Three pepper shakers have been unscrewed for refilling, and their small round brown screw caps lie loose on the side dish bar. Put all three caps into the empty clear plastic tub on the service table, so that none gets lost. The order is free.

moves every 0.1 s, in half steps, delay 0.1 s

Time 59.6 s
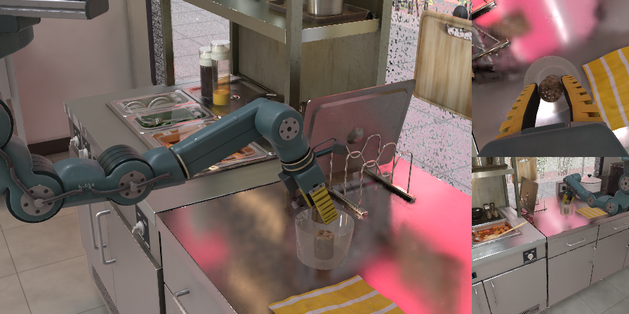C525 R542660528541590516536500407040e448624499

R508526504
R508536504
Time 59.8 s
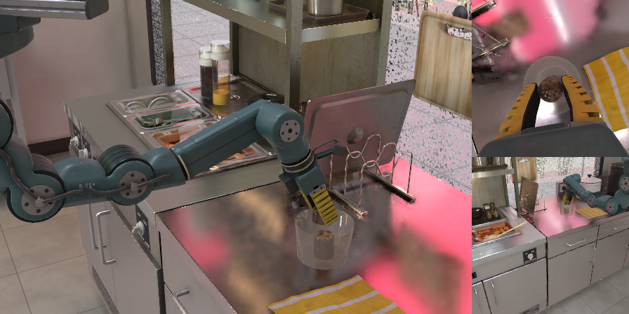C525 R543662528541590516536500407040e448624499

R508538504
R504532502
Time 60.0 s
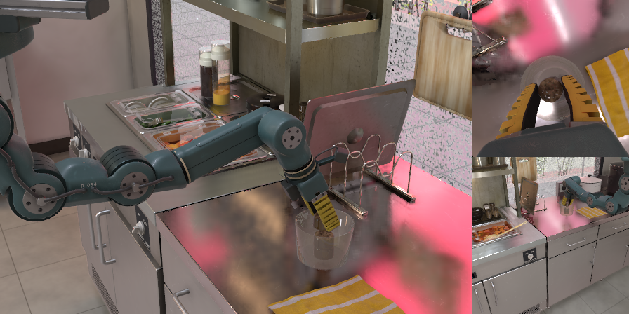C525 R544667529541590516536500407040e449625499

R502522500500500500513
R500514500
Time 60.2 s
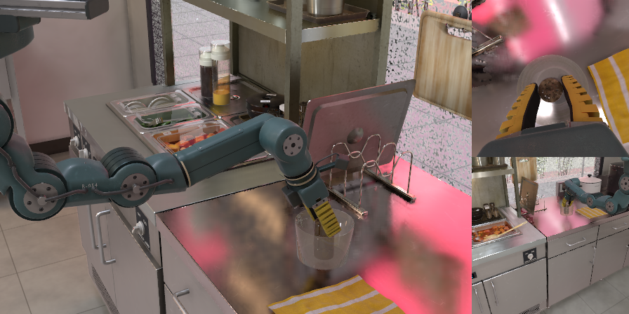C525 R544669529541590516536500407041e449626499

hold
hold
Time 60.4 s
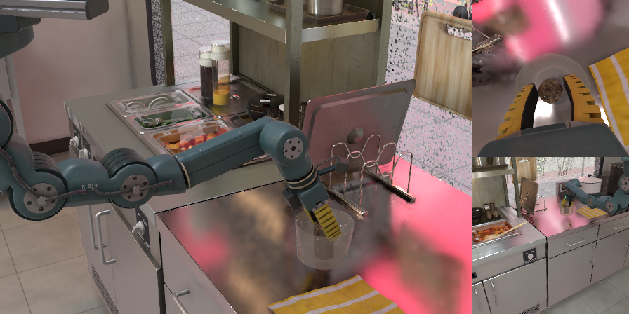C525 R544670529541590516536500407050e449626499

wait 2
R496482498
R490462496500500500540
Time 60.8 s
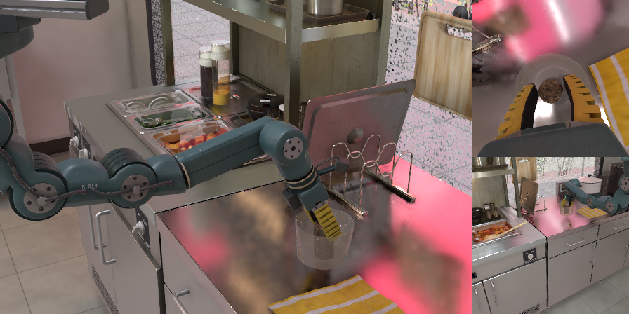C525 R544670529541590516536500407050e449626499

R476440491500500500540
R463428486500500500539
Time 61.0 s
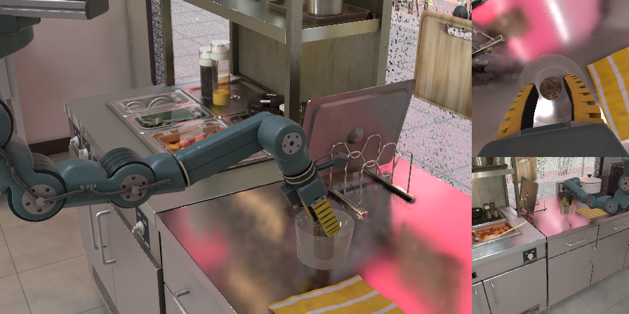C525 R543666529541590516536500407053e448626499

R447428480
R441438478
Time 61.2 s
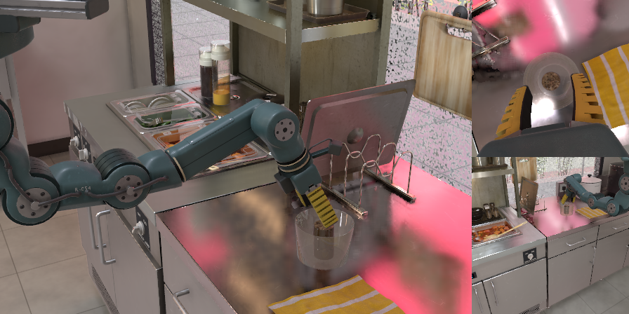C525 R539658527541590516536500407077e446626498

R449456480
R467470487
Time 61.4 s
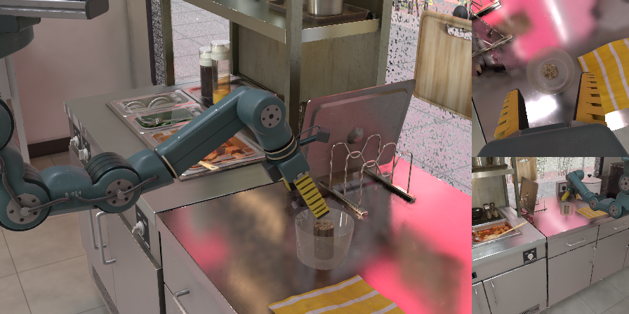C525 R531650524542589516536500407092e440628495

R482486495
R494496500
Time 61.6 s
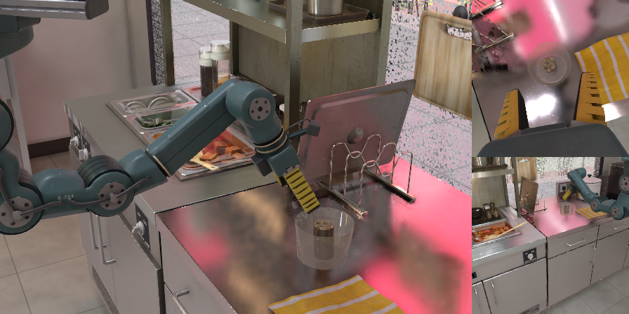C525 R528648523541590516536500407092e439628495

hold
hold
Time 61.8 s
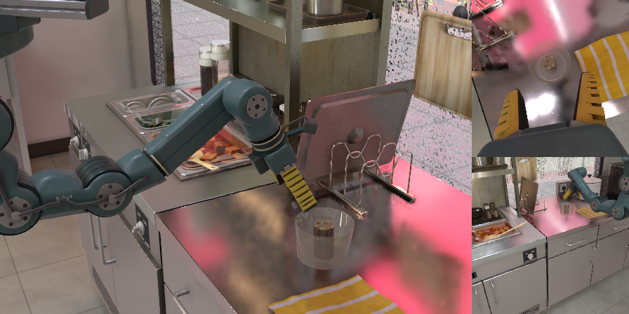C525 R527647523541590516536500407092e439628495

hold
hold
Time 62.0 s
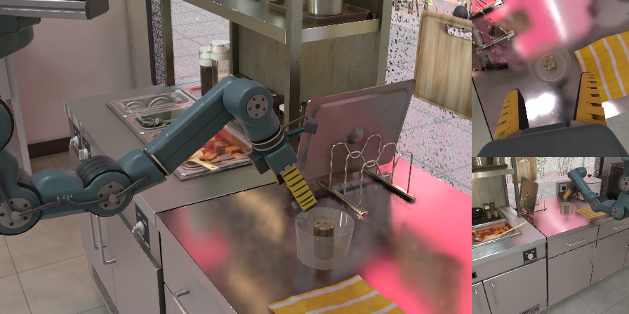C525 R528647523541590516536500407092e439628495

hold
hold
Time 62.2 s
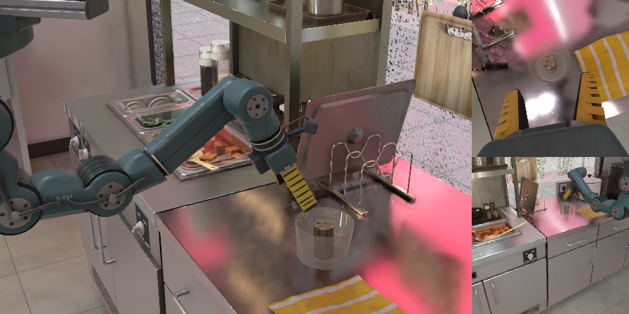C525 R528647523541590516536500407092e439628495

hold
hold
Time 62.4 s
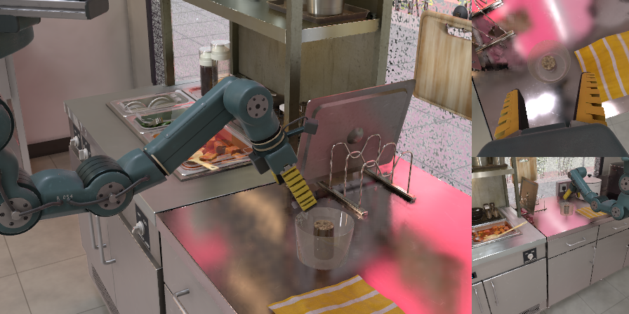C525 R528647523541590516536500407092e439628495

done
